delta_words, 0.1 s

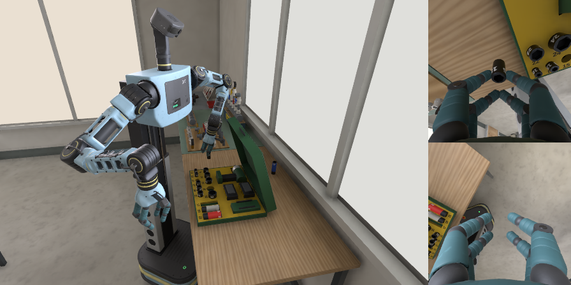R -196 546 549, 0 100 0, -70 0 -71, 24, tips 18 -20 131, 19 21 131, -19 20 131, -19 -20 131. L -57 701 1260, -24 97 5, -30 -2 -95, 18, tips 18 16 131, 19 -19 131, -19 -6 127, -19 6 128. Base. Camera 812, 0 45 89, 100 1 0

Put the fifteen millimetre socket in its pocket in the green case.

R right 0 close 1i500500500m500500500r500500500 L left 25 up 4 near 63 tipaway 6 cw 7 tipright 1 close 15t500487495i500521492m500508496r500493496 B500500500
